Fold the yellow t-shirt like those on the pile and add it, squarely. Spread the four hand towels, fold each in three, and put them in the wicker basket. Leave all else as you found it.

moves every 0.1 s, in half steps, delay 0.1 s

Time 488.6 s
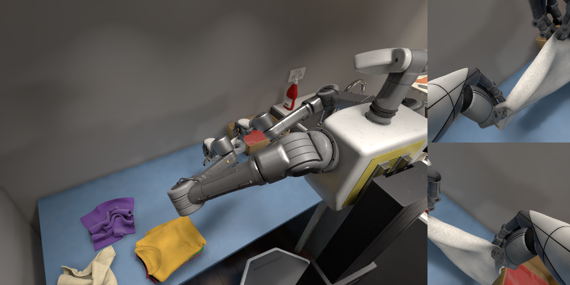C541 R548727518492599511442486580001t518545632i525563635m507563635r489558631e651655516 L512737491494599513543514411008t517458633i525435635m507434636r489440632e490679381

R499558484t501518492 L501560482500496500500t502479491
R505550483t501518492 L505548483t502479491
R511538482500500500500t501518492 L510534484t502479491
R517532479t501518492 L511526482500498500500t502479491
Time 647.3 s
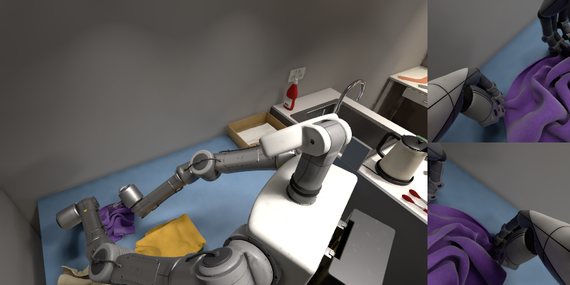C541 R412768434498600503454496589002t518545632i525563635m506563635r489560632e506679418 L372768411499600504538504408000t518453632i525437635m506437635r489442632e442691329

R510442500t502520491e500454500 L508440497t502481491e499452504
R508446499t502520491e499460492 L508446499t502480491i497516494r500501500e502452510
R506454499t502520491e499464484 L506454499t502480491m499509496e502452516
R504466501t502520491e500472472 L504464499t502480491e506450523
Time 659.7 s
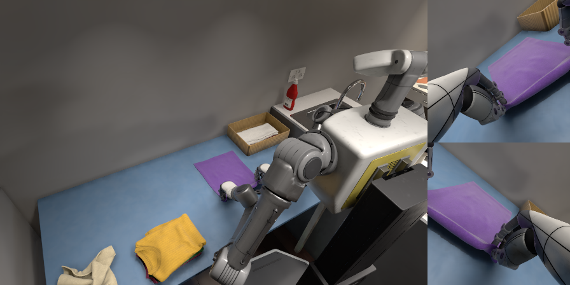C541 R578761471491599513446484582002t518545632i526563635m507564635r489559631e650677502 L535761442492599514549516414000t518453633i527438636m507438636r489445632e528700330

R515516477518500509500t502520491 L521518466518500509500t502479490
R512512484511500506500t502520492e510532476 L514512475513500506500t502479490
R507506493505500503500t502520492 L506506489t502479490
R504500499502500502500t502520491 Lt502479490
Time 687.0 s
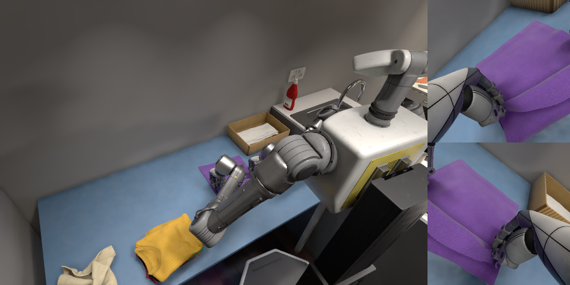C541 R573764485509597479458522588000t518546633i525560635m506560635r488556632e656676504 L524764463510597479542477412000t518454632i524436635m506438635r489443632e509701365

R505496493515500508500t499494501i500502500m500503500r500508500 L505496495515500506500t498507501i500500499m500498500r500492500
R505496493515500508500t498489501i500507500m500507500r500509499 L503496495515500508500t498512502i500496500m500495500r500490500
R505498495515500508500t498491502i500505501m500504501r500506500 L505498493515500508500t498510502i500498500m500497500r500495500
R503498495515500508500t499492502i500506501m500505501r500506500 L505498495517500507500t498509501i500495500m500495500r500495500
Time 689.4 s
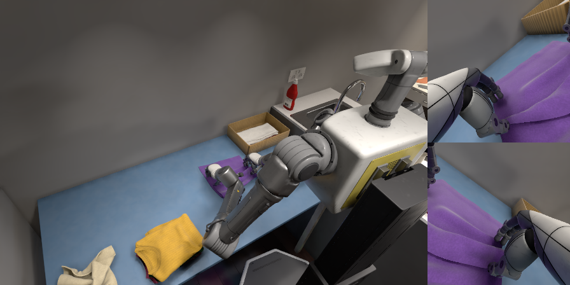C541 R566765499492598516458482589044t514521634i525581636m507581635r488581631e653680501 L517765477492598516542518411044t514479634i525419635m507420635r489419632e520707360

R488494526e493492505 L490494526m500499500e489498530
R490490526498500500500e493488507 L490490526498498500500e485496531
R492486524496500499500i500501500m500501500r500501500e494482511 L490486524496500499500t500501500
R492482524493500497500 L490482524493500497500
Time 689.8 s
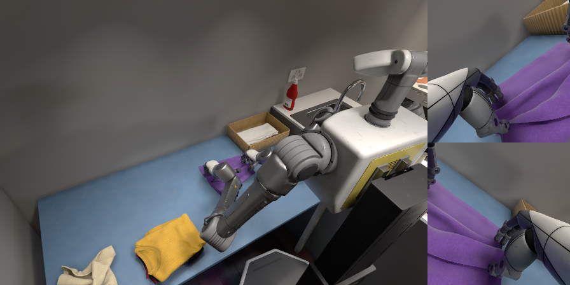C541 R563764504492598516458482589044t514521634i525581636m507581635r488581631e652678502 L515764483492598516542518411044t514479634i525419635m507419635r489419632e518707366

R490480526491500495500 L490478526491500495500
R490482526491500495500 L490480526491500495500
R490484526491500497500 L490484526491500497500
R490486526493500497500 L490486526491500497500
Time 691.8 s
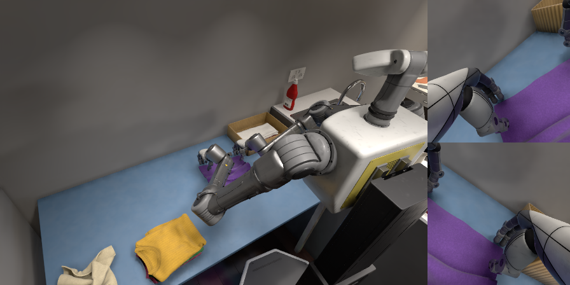C541 R552762519498600504457495590033t515526634i525576635m507577635r488576631e643671503 L507763499498600504543504410037t514475634i525423635m507422635r489423632e510702386

R496526501t500508498i500495499m500498499r500498500 L500524502i500504500m500504500
R498520500t500501500i500499500m500499500 L502522502t500499500i500501500m500501500
R502514502t500502500i500498500m500499500e491506491 L502516500t500492498i499505499m500502499
Rt500509498i500495499m500497500 L502508498t500500501i500501500m500501500
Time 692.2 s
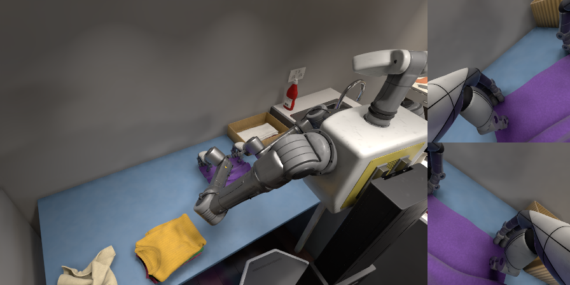C541 R551768520498600504457495590025t516532633i525571635m506574635r488573631e641675500 L506768500498600504543505410029t515472634i525427635m506427635r489428632e512703388

R502502498t500499500i501500500m500499500 Lt500498500r500501500
Rt499500500i500499500r500498500 Lt500490498i500505499m500503500r500505500
Rt500503500i500498500m500498500r500495500 Lt502480494i499512497m500507498
Rt500507499i499495499m500498499r500495500 Lt501486496i499509498m500505499r500505500
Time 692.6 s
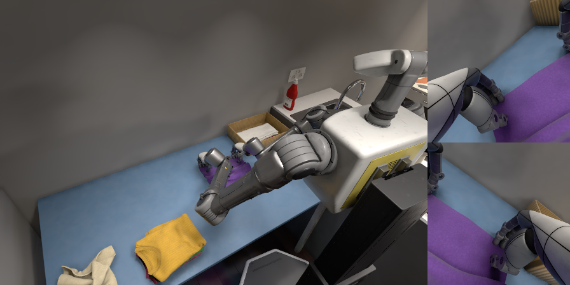C541 R551769520498600505457495590020t516535633i525570635m506573635r488572631e640675499 L506769500498600504543505410022t516467633i525430635m506428635r489429632e513703388

Rt500505499i500497499r500496500 Lt499497499i500503500r500503500
Rt499501500m500499500r500497500 Lt498504502i500499501m500500501r500504500
R504498499t499498501i500501501 L502498500t498506502i500498501
Rt499496501 L502500500t498505502
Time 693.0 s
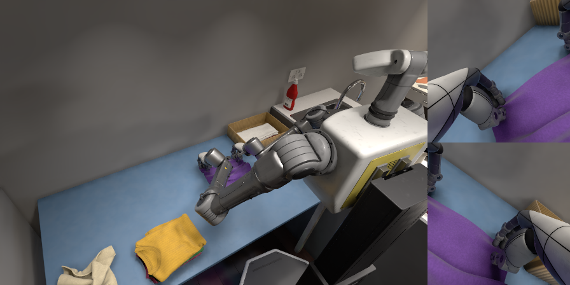C541 R551769520498600504457495590013t517539632i525566634m506571634r488567631e640675499 L506769500498600504543505410006t518457631i524437634m506433634r489434632e513703388

Rt499496501r500499500 Lr500502500
R502500498r500499500 Lt499504501
hold
Rt499497501r500499500 Lt499504501i501498501m500499501
R500502502 L502500500500498500500
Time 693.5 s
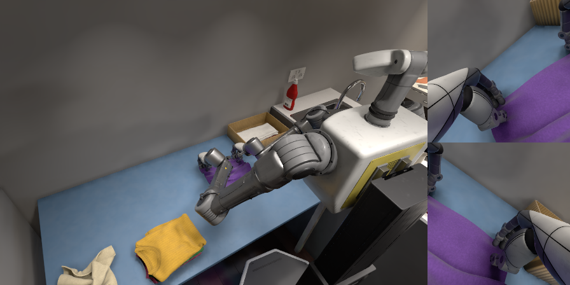C541 R551769520498600505457495590016t516537633i524567635m506570635r488565631e640675500 L506769500498600504543505410012t517462633i524435634m506433634r489438632e513703388

R499500504i500501500
R497500507500498500500 L502502500500498500500t499503501
R496500511502496500500 L500502502500496500500
R494500513502496500500 L498502502500496500500
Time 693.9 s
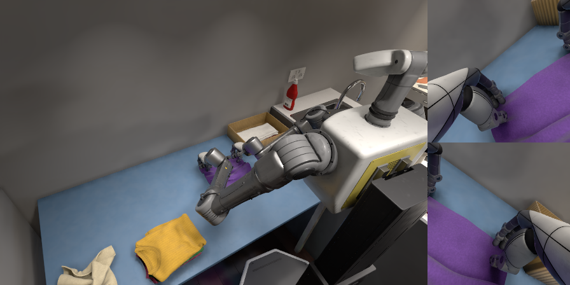C541 R550769521498600504456495590019t516533634i524568635m506570635r488564631e640675499 L506769500498600505544505410014t516463633i525434635m506433635r489438632e513704388

R494500513500496502500 L498502502500496500500
R494500513500496502500 L498502502500496500500
R494500513 L498500502500496502500
R494500513500496500500 L498502502500496502500
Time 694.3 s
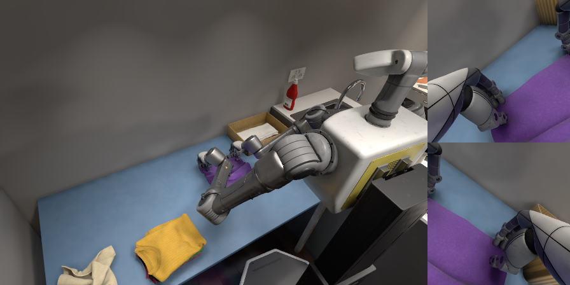C541 R548769524498600505453495588020t516533634i524568635m506570635r488564631e638674499 L506769501498600505547505412016t516466634i525434635m506433635r489438632e514704389

R494498513 L498502502500496500500
R494498513502496502500 L498502502500496500500
R494500513502496502500 L498502502500496500500
R494500511500496500500 L500500502500496500500
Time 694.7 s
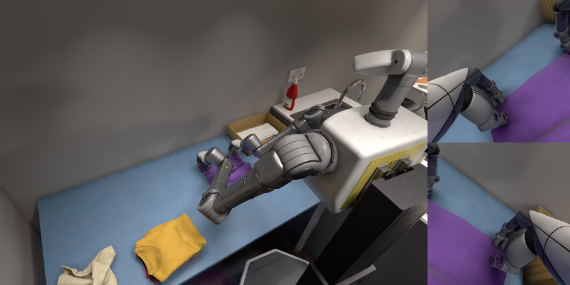C541 R546769526497600505451494587020t516533634i524568635m506570635r488564631e637674499 L505769501498600505549505413016t516466634i525434635m506433635r489438632e515705390

R494498513500496500500 L500500502500496502500
R494500513 L498502502500496502500
R494500511500498502500 L498502502500496500500
R494498511500496502500 L498500500500496500500
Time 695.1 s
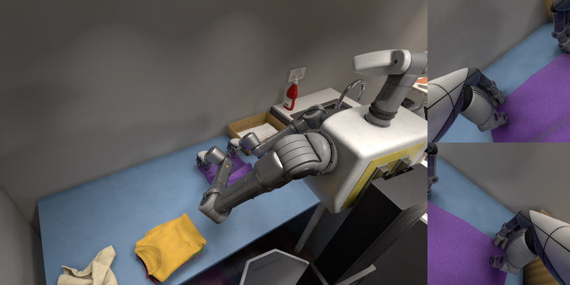C541 R545769529498600505449495586020t516533634i524568635m506570635r488564631e636674498 L504769502497600504552505415016t516466634i525434635m506433635r489438632e516705391

R494500513 L498500500
R496500511502496500500 L498502500500496500500
R497498507
hold
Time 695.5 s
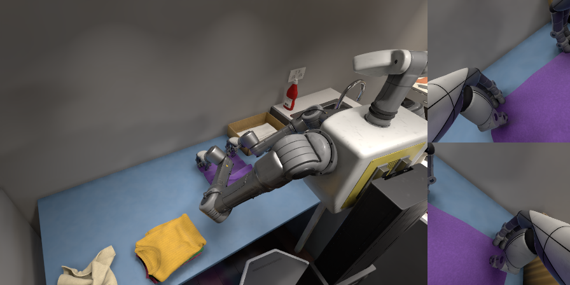C541 R543769531497600505446495584020t516533634i524568635m506570635r488564631e634674497 L504769503498600504554505416016t516466634i525434635m506433635r489438632e516705391

L502502500500500502500
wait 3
L502500500
R502498500 L502498500
hold
R502500500 L500500500
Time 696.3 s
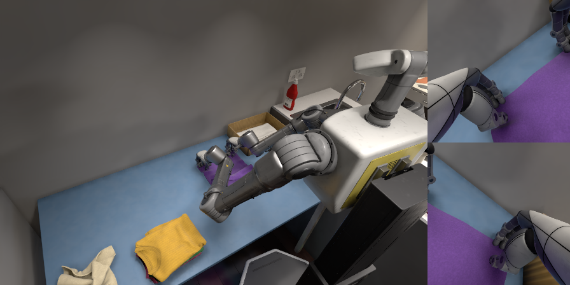C541 R543768532497600505446494584020t516533634i524568635m506570635r488564631e634674497 L504769503497600504554505416017t516466634i525434635m506433635r489438632e517706392

R500500502 L498500502
R501500504498500502500 L497500505
R499502504 L497500507
R499502504 L497500507
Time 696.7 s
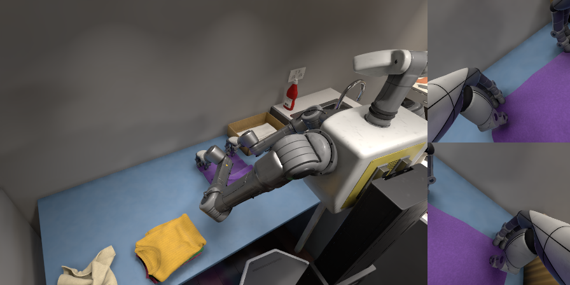C541 R542769533497600504446495584020t516533634i524568635m506570635r488564631e634674497 L503769504497600504554505416017t516466634i525434635m506433635r489438632e517705393

R501502504 L497500507
hold
R502500502 L500500502
hold
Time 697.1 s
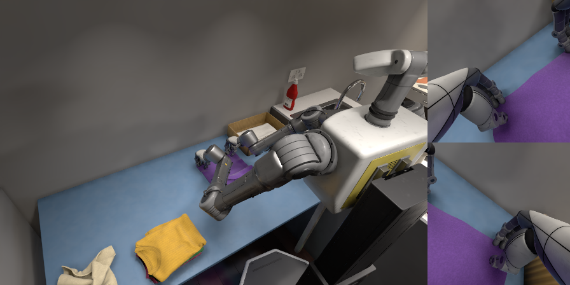C541 R542769533497600504446495584020t516533634i524568635m506570635r488564631e633674496 L502769505497600504554505416017t516466634i525434635m506433635r489438632e516705394

hold
hold
R504484499500498500500 L502482500500502500500
R506466497502496500500 L504464497
R507456495502496500500t500497500i500503500r500507500 L507454495502504500500
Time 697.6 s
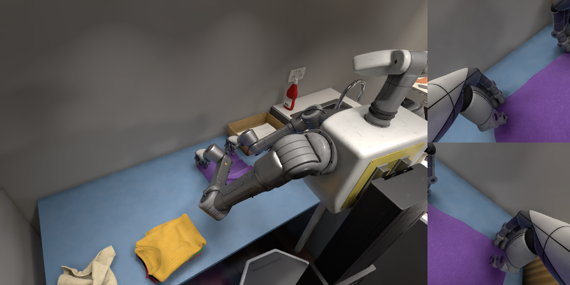C541 R542767533497600504446495584019t516534634i524568635m506570635r488564631e634673497 L502767505497600504553505416017t516466634i525434635m506433635r489438632e516705393

R510456486502496500500t500498500i500502500r500506500 L512456488t500502500i500497500m500498500r500492500
R520462473502496500500e522474527 L521462477502506502500t500503500
R530472459502496502500t500502500i500499500r500499500e530480526 L531472463t500500501i499500500m500501500r500496500
R538478445502496502500t500501500i500501500m500501500 L541478449502504502500t500499500i500501500
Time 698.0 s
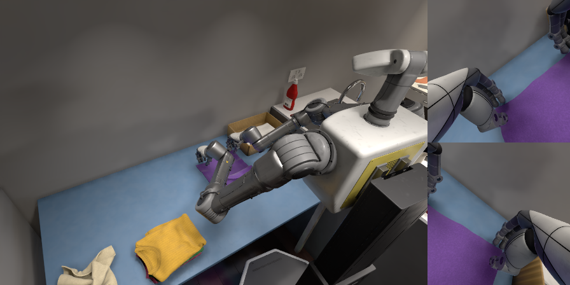C541 R545758528496600506443493582022t515532634i524570635m506570635r488570631e641667505 L506758500497600506550507414020t516468634i525431635m506431635r489431632e513704387

R543484437502494502500t500506499i500498500m500499500r500496500 L548482444504504501500m500501500r500503500
R544490432502496502500t500501500i501500500m500500501r500499500 L550488442505504503500t501497500i500503500m500503500r500503500e507508444
R542494435502496502500t501503500i500496500m500496500r500496500 L548494442505504503500t501493499m500501500r500504500
R539498437502496502500t500502500i500496500m500496500e527512502 L544498444502504502500t500499500i500501500r500502500
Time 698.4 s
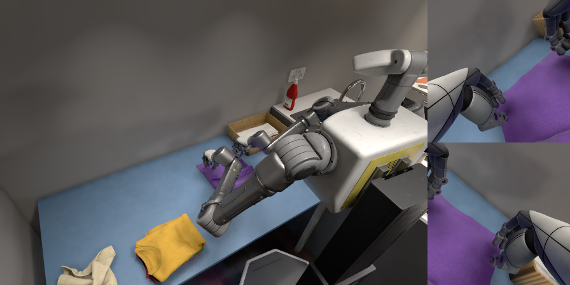C541 R553755517494599508441490580018t516535634i525569635m506570635r488567631e648667507 L514755490495599509548510413015t516465634i525434635m506434635r489434632e515705377

R537500441502496502500t500503500m500495500r500495500e526512500 L541500449502504502500t500498500i500503500m500503500r500504500
R538504443502496502500t500503500i500496500m500496500e524514498 L541502453504504501500i500501500m500501500
R538504443502498502500i500496500m500495500r500496500e524518496 L541504453t501492497i499505498m500502499r500503500
R538506443503498504500t500503500i500496500m500495500r500495500e521518495 L541504453502502502500t500499500i500502500m500502500r500503500
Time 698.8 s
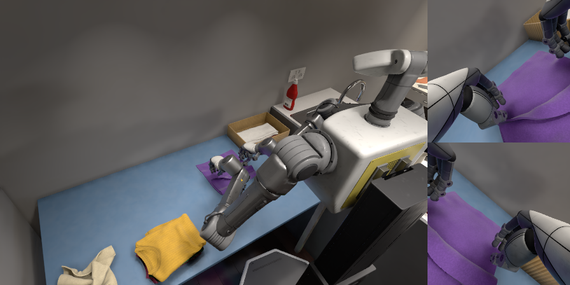C541 R561756503492599511439487578009t517538634i525563635m506564635r489562631e656671508 L524756478494599512546514412009t517461634i525437635m506436635r489438632e519707363

R536508446502498502500t500503500i500496500m500495500r500495500 L539506453502502502500t500497501i500503501m500504501r500506500
R529508455502498502500i500496500m500495500r500495500 L532508461502502502500t500501502
R523508466t500503500i500496500m500495500 L524508472502502502500t500497501i500505500m500505500
R513504482t500503500i500495500m500496500 L512504486t501495500i500506500m500506500
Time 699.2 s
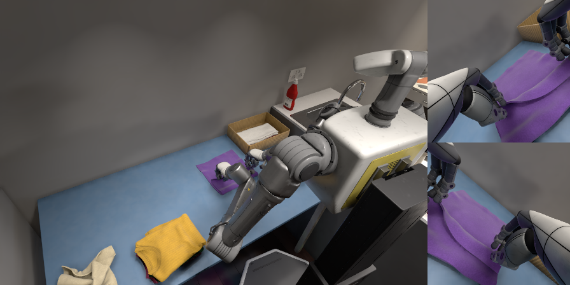C541 R567757494490599512438484577001t517541634i525559635m506558635r489556632e659674506 L530757471493599514544516412004t517459635i525440636m506439636r489444632e523708356

Rt500503500 Lt501494498i500504499m500502499
R502500500t500503501 L502500500t501486495i499508497m500504498
Rt500502499i500498499 Lt503477490i497513494m500507496
Rt501511496i498493497m500496498 Lt503474488i497516493m499508496
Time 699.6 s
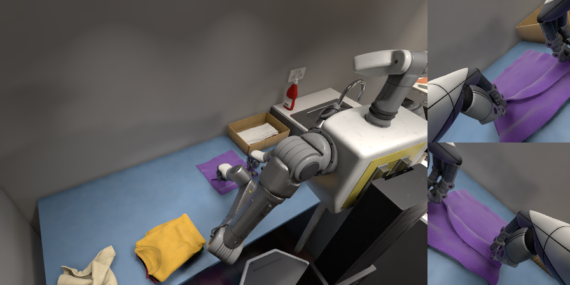C541 R568758493490599512438485577000t517544635i525556636m506555635r489555631e660676505 L531758470493599514544516412000t518453633i525444635m507445634r489444632e524708355

R505500493t502521491i497487495m500494497 L505500495t503475489m499507497
R508506489502500502500t503526488i496485493m499492496 L507506495502498500500t502477489i496516493
R512512484502502502500t503525489 L509512494t502479490i493514494
R511516482502502502500t502524489i498484493e498514490 L509514493502498502500t502481491
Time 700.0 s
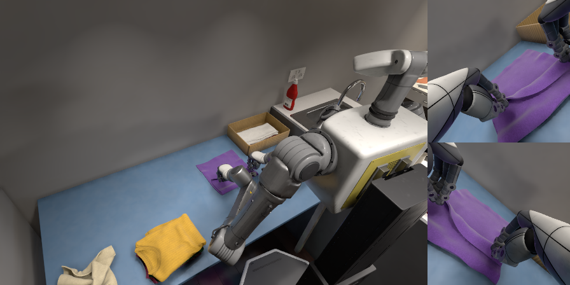C541 R569759492490599513438484577000t518547633i521556636m506552634r489555631e660677505 L531759469493599515545516412000t519447632i528443636m506449633r489444632e525709354

R510516486502502502500t502524489 L509516494t502481491i495517493
R509520491t502523489 L506520497t502481490i496519492
R505522495t502521490i494485494 L504522497t502481490
R502522498t502519490i492487494 L502522498t501482491i494517493
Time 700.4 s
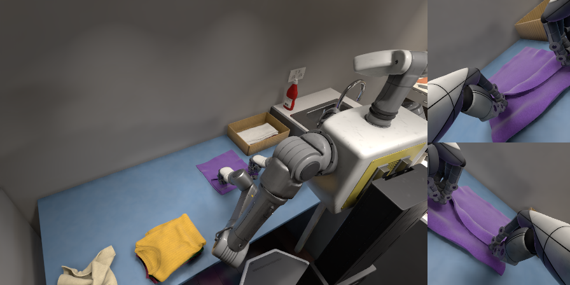C541 R570763489489598514439482578000t519551632i529554635m506550633r489555631e661680503 L533763469492599515545517412000t519447632i527442636m506449633r489444632e528710353

R502518500t502519491 L502520500t502481490i495518492
R502514498t502519491i496483492 L502514500t502481491
R502508498t502519491i498481492 Lt502481491
Rt502519491i497481492m500496499r500496500 L502500498t502481491
